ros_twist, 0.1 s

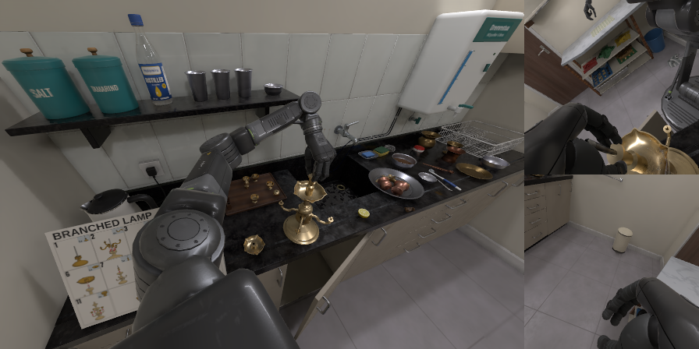R 96 -733 221, 9 32 -94, 96 -27 0, 19, tips 15 30 124, 23 64 125, 7 64 125, -10 40 66, -22 39 59. L 428 366 303, 0 -1 -100, 15 99 -1, 18, tips 16 -30 124, 24 -63 126, 7 -63 125, -10 -43 56, -22 -42 51. Base. Head 57 38. Camera 36 71 664, 43 66 -62, 84 -54 0

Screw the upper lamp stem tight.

right_twist: {linear: {x: 0.000, y: 0.000, z: 0.000}, angular: {x: 0.00, y: 0.00, z: 0.00}}
right_gripper: {position: 0.019}
right_thumb: {thumb_x: 0.000, thumb_y: 0.000, thumb_z: 0.000}
right_index: {index_x: 0.000, index_y: 0.000, index_z: 0.000}
right_middle: {middle_x: 0.000, middle_y: 0.000, middle_z: 0.000}
right_ring: {ring_x: 0.000, ring_y: 0.000, ring_z: 0.000}
right_little: {little_x: 0.000, little_y: 0.000, little_z: 0.000}
left_twist: {linear: {x: 0.006, y: -0.003, z: -0.009}, angular: {x: -0.04, y: 0.02, z: 1.59}}
left_gripper: {position: 0.021}
left_thumb: {thumb_x: 0.002, thumb_y: 0.010, thumb_z: 0.003}
left_index: {index_x: 0.004, index_y: -0.021, index_z: 0.004}
left_middle: {middle_x: 0.001, middle_y: -0.019, middle_z: 0.005}
left_ring: {ring_x: 0.000, ring_y: 0.000, ring_z: 0.000}
left_little: {little_x: 0.000, little_y: 0.000, little_z: 0.000}
cmd_vel: {linear: {x: 0.000, y: 0.000}, angular: {z: 0.00}}
head: {pan: 0.00, tilt: 0.00}
